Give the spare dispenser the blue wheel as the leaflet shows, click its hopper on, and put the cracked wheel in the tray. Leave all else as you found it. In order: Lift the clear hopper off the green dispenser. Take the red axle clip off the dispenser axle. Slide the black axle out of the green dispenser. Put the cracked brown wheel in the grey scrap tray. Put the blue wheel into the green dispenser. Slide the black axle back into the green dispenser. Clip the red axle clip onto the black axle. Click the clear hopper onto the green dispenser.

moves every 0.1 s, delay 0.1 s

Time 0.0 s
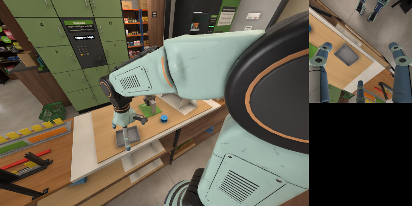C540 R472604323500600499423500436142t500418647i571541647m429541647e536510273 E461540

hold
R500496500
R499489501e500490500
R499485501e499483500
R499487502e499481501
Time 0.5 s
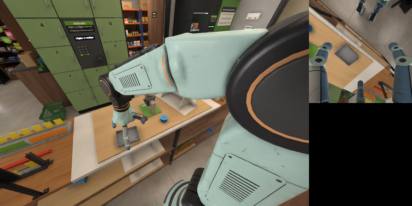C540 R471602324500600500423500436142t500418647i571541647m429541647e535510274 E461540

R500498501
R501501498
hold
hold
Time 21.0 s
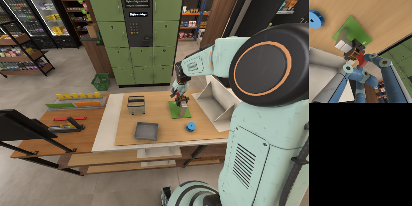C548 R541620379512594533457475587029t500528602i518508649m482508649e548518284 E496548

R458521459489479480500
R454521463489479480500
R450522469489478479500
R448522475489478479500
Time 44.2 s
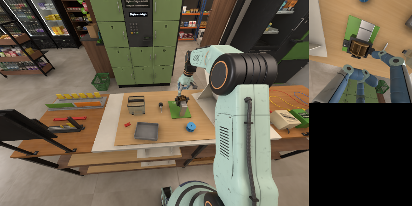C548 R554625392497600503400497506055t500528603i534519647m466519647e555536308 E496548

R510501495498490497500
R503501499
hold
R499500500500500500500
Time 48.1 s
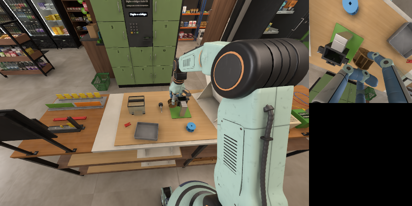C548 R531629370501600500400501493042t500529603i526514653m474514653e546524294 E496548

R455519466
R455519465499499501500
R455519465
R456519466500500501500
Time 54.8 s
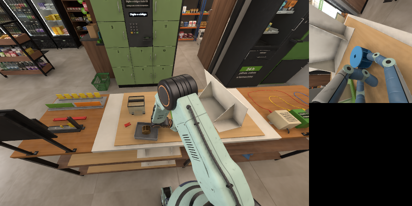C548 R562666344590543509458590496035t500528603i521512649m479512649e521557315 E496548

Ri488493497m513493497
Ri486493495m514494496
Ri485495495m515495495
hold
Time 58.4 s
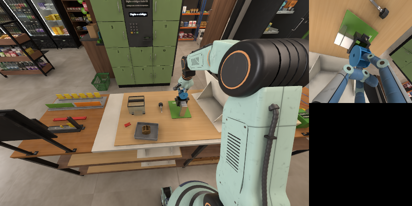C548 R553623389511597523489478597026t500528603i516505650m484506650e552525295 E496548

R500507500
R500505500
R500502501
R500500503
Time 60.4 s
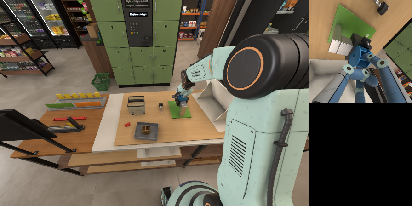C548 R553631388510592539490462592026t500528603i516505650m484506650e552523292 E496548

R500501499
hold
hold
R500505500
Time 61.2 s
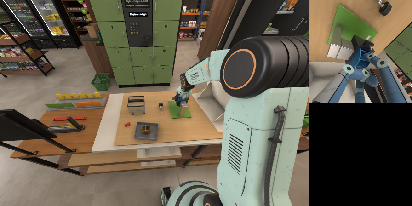C548 R553636388511592539490462592026t500528603i516505650m484506650e552525295 E496548

hold
hold
hold
Ri507504501m493504501
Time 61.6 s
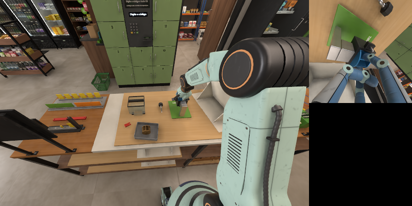C548 R553636388511592539490462592026t500528603i516505650m484506650e552525295 E496548

Ri509505500m491505500
Ri508505499m492505499
Ri510506499m490506499
Ri509507499m491507499
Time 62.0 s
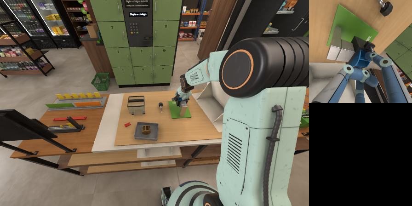C548 R553636388510592539490462592036t500529603i523509650m477510650e552525295 E496548

Ri506506499m494506499
Ri503505498m497504498
Rm499502498
hold
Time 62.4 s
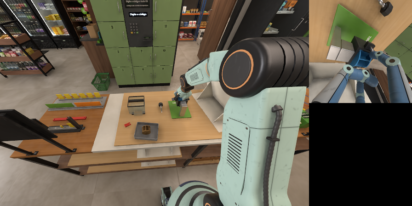C548 R553636388510592539490462592049t500528603i531517647m469517647e552525295 E496548

Rm500501499
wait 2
R499487497
R495475494
R480477496499500500500
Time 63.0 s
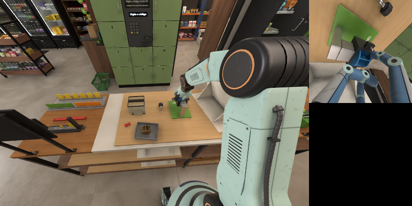C548 R553632387511591539490462592050t500528603i531517647m469518647e552522291 E496548

R464487502497500500500
R453503509495499500500
R449516513494499500500
R449522515495499499500
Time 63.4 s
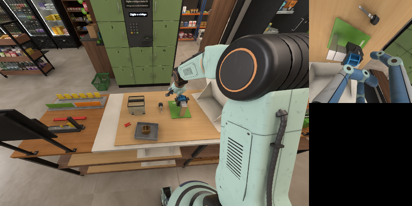C548 R540628388510593535490466593050t500529603i531518647m469518647e547524293 E496548

R452524514496500499500
R461530510496500500500
R472536508497499501500
R485537505498499501500
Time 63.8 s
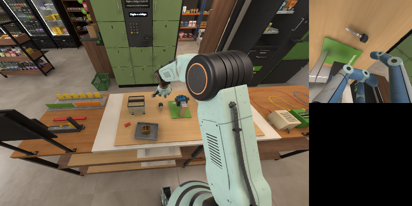C548 R518642393512595528489474596050t500528603i531518647m469518647e535538306 E496548

R494536502
R499533500499500500500
R500527500
R500516500
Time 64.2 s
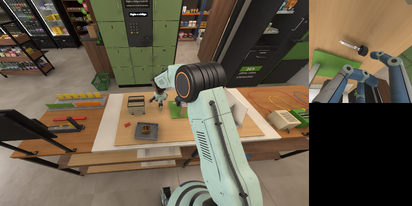C548 R515657394511596525488476596050t500529603i531518647m469518647e532546312 E496548

hold
hold
hold
R499510503500500496500
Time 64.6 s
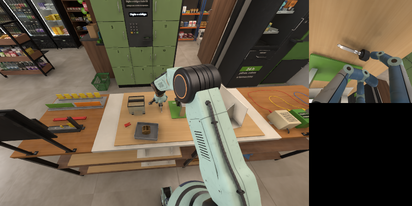C548 R515659394511596526488476596050t500528603i531518647m469518647e532546313 E496548

R499521506500501493500
R500524506500501494500
R502520505500500498500
R502512503
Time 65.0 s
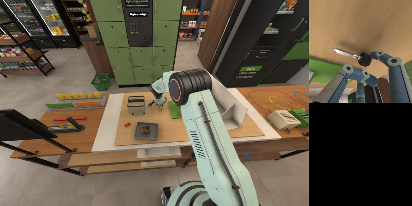C548 R515666396518595525488477596050t500529603i531518647m469518647e530552316 E496548

hold
hold
hold
Ri494497502m506497502
hold
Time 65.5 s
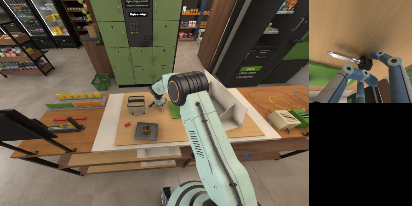C548 R516669396518595525487477596050t500529603i531518647m469518647e529555317 E496548

Ri494497502
Ri494497501m506497501
Ri494497501m506497501
Ri494497501m506497501
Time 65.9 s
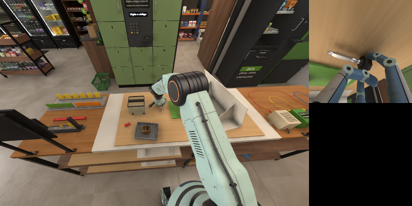C548 R516669396518595525487477596042t500528603i526515650m475515649e529554317 E496548

Ri494497501m506497501
Ri492497500m506497501
Ri492497499m508497500
Rm509497499
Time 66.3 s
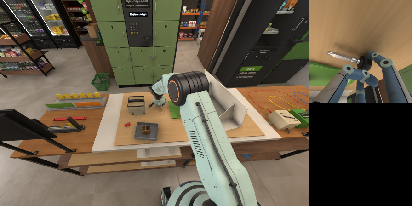C548 R516669397518595526487477596040t500529603i524513652m474513652e529554317 E496548

Rm510497498
hold
R501499500
R501488503
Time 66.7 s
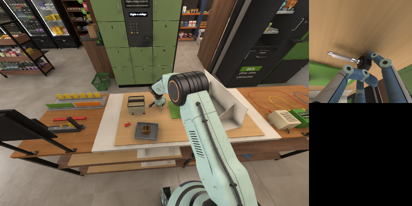C548 R516669397518595526487476596040t500528603i524513652m475513653e529554317 E496548

R503476510499500502500
R509470528500500506500
R516471544500500510500
R524472548499501513500
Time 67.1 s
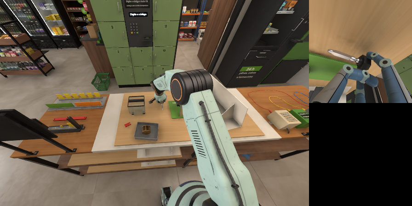C548 R518659405513596525489476596039t500529603i525512653m476512653e535555319 E496548

R532470544500501514500
R542469532501500514500
R549470521500500514500
R553472509500500513500
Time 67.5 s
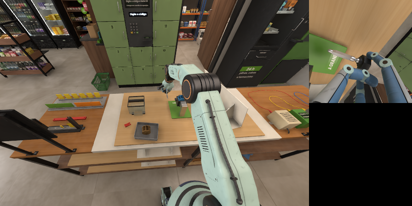C548 R533646421493597524494475597039t500529603i525512653m476512653e549559323 E496548

R553476501500500512500
R539491497500500509500
R522507497500500505500
R509510499
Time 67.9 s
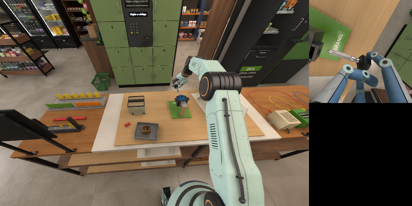C548 R551639422478595524498475597039t500528603i525512653m476512653e560558323 E496548

hold
R500500500
hold
hold
hold
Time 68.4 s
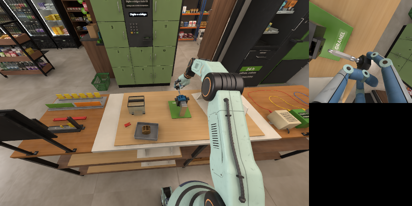C548 R552641422478594524498475597039t500529603i525512653m476512653e561558323 E496548

R499500497498499494500
R498500495497499489500
R497500493497499490500
R498500490498499493500
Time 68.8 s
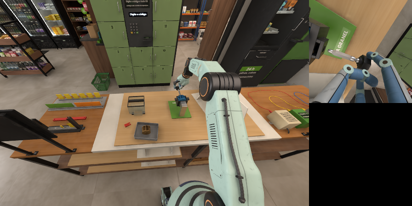C548 R552641420488597521495479598039t500528603i525512653m476512653e558557323 E496548

R500500488
R501500487
R501500487
R500500488
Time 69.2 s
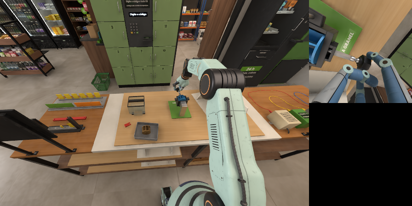C548 R552641415491597520493479598039t500528603i525512653m476512653e557552319 E496548

R500500489499500499500
R501500490
hold
R500500498
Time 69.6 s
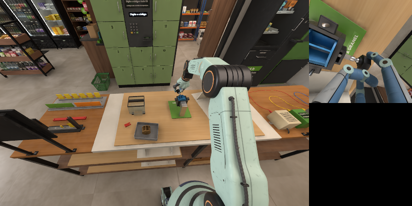C548 R553642411492598520493480598039t500528603i525511653m476512653e557548317 E496548

hold
R500499500
hold
hold
R500500494
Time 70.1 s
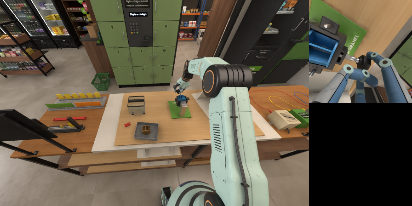C548 R553641411492598519493480598039t500528603i525511653m476512653e557548317 E496548

R501500489
R501500489
R500501491
R500501492
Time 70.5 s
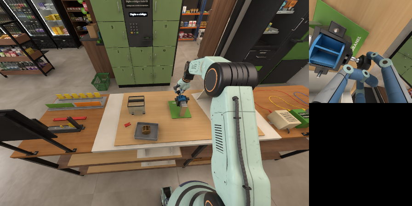C548 R553642407492598520493480598039t500529603i525511653m476512653e557544315 E496548

R500501491
R501500491
R501499492
R500499494
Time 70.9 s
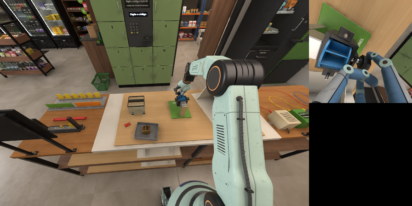C548 R553642403492598520493480598039t500528603i525511652m476512653e557541312 E496548

R500498496
R500499496
R500500495
R500500496
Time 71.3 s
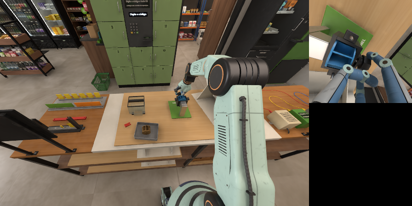C548 R553641401492598520493480598040t500529603i524513653m475513653e557540311 E496548

hold
hold
Ri506503499m497502499
Rm494503499
Ri506504499m494503499
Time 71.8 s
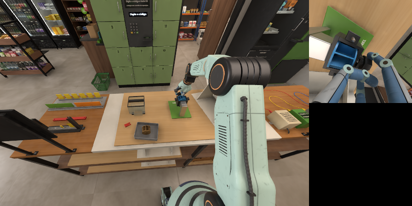C548 R553641401492598520493480598041t500529603i525514653m474514653e557540311 E496548

Ri504503498m495503498
Ri504503498m496503498
hold
Ri502501498m499501498
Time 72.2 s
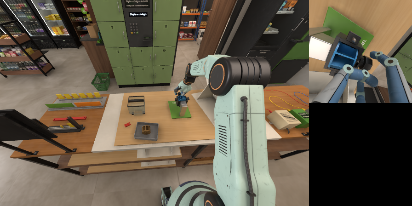C548 R553641400492598519493480598051t500528603i531518650m469518651e557540311 E496548

Ri500500498m500500498
Ri499500498m500500498
Ri499499498m501499498
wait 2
R500485498500499500500
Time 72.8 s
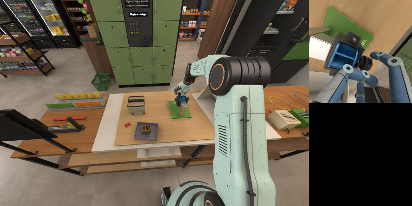C548 R553641400492598519493480598051t500528603i531518647m469518647e557540311 E496548

R500469496499497498500
R494459486498492494500
R484461476496487490500
R473480464494482486500
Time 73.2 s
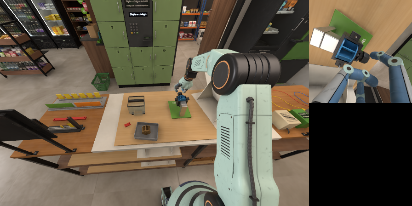C548 R552631398494598518487481597050t500529603i531518647m469518647e556535306 E496548

R464503457492479484500
R460514453492477483500
R459516453492477482500
R458517455492477482500
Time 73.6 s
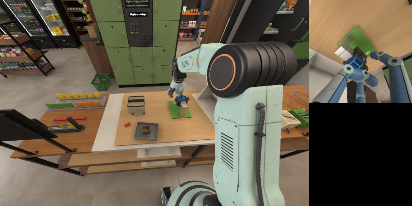C548 R537629377515598509452499588050t500528603i531518647m469518647e543526295 E496548

R456518457492476482500
R451518463491476482500
R447519469491476482500
R445519473492476482500
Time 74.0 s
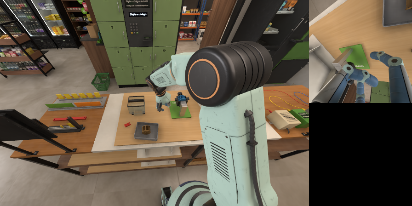C548 R518636360539592508427525564050t500529603i531518647m469518647e527529294 E496548

R444519474492475482500
R442519476491475481500
R442519479492476481500
R441519487492476482500
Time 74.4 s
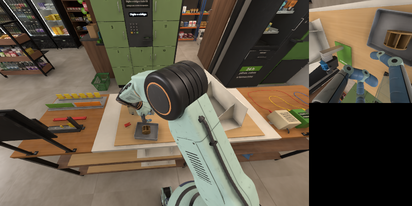C548 R494644349559579516421553530050t500528603i531518647m469518647e505542293 E496548

R440519493492476483500
R439519498493477484500
R439518500493477484500
R440517501493478483500
